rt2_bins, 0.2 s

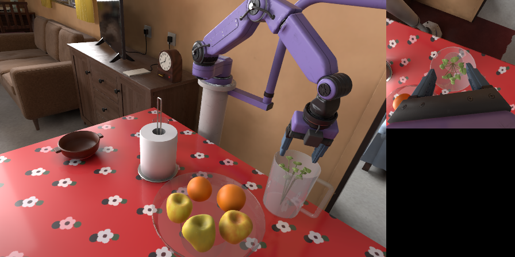R 201 464 201, -23 -13 -96, -50 86 0, 72. Camera 792 610 560, -64 -58 -51, -71 70 9

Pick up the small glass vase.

0 129 104 141 118 131 143 0
